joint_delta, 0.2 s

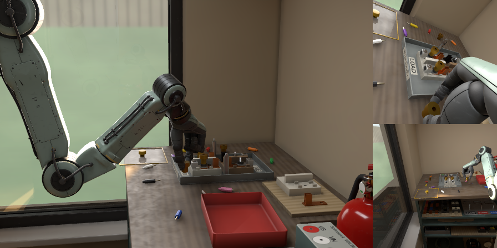R joints 2 7 127 29 -106 -35, 504 92 94, 0 0 -100, 66 75 0, 10, tips 19 36 149, 21 75 150, 8 54 76, -13 51 67. Torso joints 640. Base. Camera 219 -1144 500, 22 95 -22, 97 -23 0

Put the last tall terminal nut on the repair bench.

R503465486486541485490t501515495i502486495m500500500r500500500 B500500500
